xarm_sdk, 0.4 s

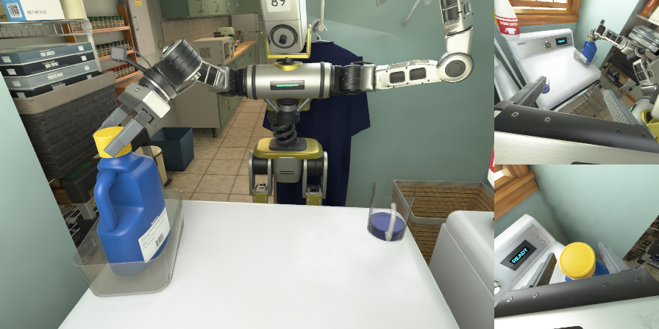R 697 -309 1259, 58 -58 -57, -71 -71 0, 80. L 272 285 1463, 62 -63 -47, -71 -70 0, 110. Camera 1144 30 1453, -87 -16 -46, -15 99 -5
right.set_servo_cartesian([697.1, -309.1, 1259.4, 179.9, -55.1, -44.8])
right.set_gripper_position(619)
left.set_servo_cartesian([272.1, 285.3, 1462.9, 179.8, -62.1, -45.1])
left.set_gripper_position(850)

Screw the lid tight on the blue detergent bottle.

right.set_servo_cartesian([699.4, -304.2, 1258.8, 180.2, -55.1, -9.4])
left.set_servo_cartesian([271.8, 285.0, 1462.9, 179.9, -62.1, -45.2])
